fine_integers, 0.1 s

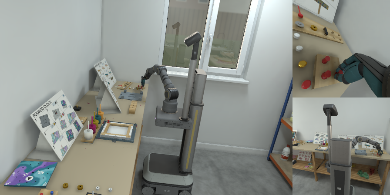R 341 -539 852, 0 0 -100, 46 -89 0, 5, tips 13 30 104, 18 47 105, 4 48 105. Base. Camera 227 1973 1625, 2 -94 -34, -99 -6 9
34111,-53936,85243,-30492,-7435,-41,454,1271,3033,10437,1793,4669,10512,366,4826,10540,0,0,0

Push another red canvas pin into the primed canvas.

34137,-53896,85231,-30490,-7436,-42,0,1358,3855,10176,1693,4269,10412,367,4525,10447,7,-18,0
